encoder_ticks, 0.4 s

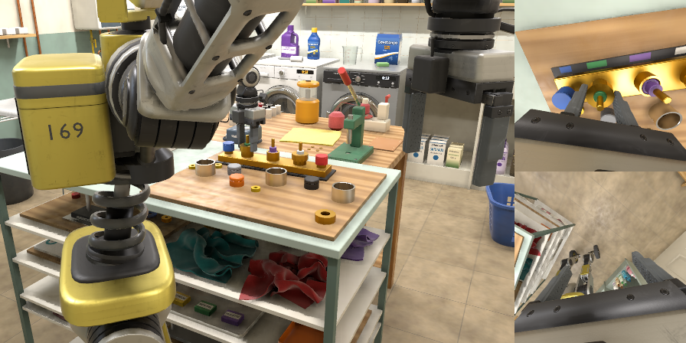R joints -9 124 21 117 -55 84 -146, 341 -317 314, 0 0 -100, 0 -100 0, 110. L joints 70 80 -85 73 91 -75 15, 388 569 71, 0 0 -100, 38 -92 0, 46. Torso joints 482. Base. Camera -26 -730 482, 30 89 -34, 95 -33 0
1949,3460,2291,3380,1418,2998,390,110,2846,2963,1077,2881,3084,1197,2220,46,482,0,0,2048

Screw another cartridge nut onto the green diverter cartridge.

1948,3461,2292,3380,1418,2998,390,110,2867,2965,1044,2885,3091,1209,1665,36,482,0,0,2048
